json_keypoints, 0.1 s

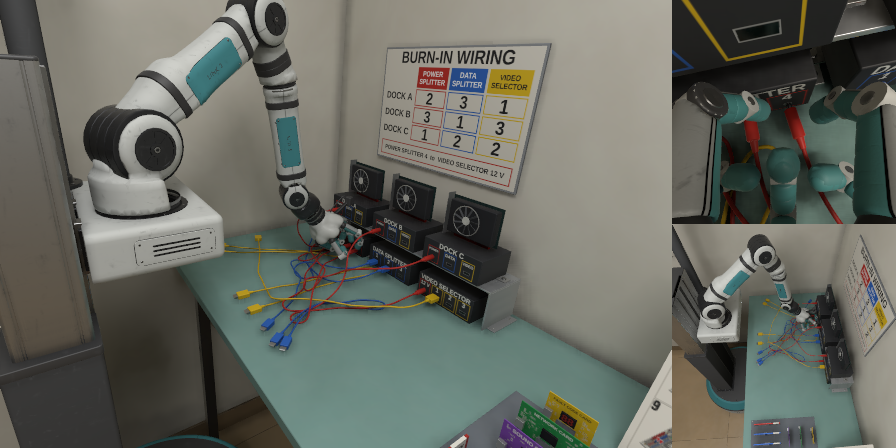R 607 107 825, 67 -11 -74, -70 -43 -57, 38, tips 0 -32 143, 38 -5 140, 16 22 108, 12 -17 93, -25 -9 108. Base. Camera -43 -704 1305, 56 75 -36, 81 -58 6
{"arm": {"points": [526.3, 120.6, 913.0, 626.7, 119.6, 841.2, 586.3, 94.7, 808.3], "thumb": [0.0, -32.4, 143.3], "index": [37.7, -4.7, 139.9], "middle": [15.8, 22.2, 108.4], "ring": [12.0, -17.2, 93.3], "little": [-25.4, -8.7, 107.8]}, "base": [0.0, 0.0, 0.000]}

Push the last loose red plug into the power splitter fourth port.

{"arm": {"points": [522.1, 116.1, 933.4, 618.1, 113.5, 855.5, 572.5, 94.1, 822.6], "thumb": [0.0, -34.3, 143.4], "index": [37.3, -5.7, 141.0], "middle": [15.7, 22.1, 108.2], "ring": [12.1, -17.4, 93.3], "little": [-25.5, -8.8, 107.8]}, "base": [-0.1, 0.0, 0.000]}
